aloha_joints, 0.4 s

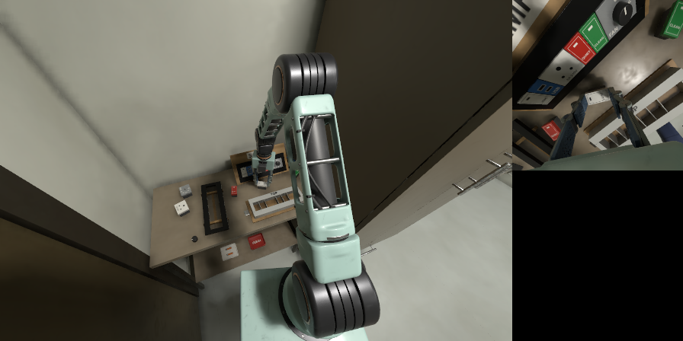R joints -6 44 1 103 -1 34 21, 520 64 47, -1 1 -100, -22 -97 0, 49. Torso joints 371. Base. Camera -2 130 725, 66 -4 -75, -7 -100 0
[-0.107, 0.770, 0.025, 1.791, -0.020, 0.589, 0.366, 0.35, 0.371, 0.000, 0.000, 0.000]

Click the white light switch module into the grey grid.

[-0.118, 0.697, 0.017, 1.822, -0.007, 0.629, 0.396, 0.29, 0.371, 0.000, 0.000, 0.000]
